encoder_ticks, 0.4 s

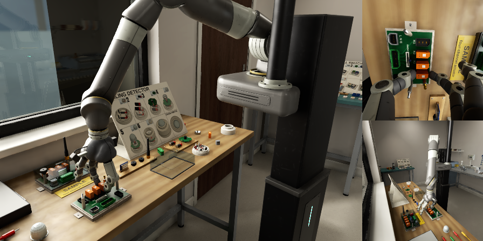R joints -66 61 -1 90 -11 31 49, 319 528 46, 5 1 -100, 98 18 5, 29, tips 0 -28 175, 30 95 176, 0 24 177, -30 94 176. Torso joints 963. Base. Camera -462 858 550, 71 -62 -32, -66 -75 1
1300,2747,2036,3073,1923,2404,2610,29,0,-28,175,30,95,176,0,24,177,-30,94,176,963,0,0,2048

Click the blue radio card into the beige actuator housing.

1305,2702,2038,3105,1920,2412,2598,27,0,-28,175,30,124,158,0,23,177,-30,123,158,963,0,0,2048
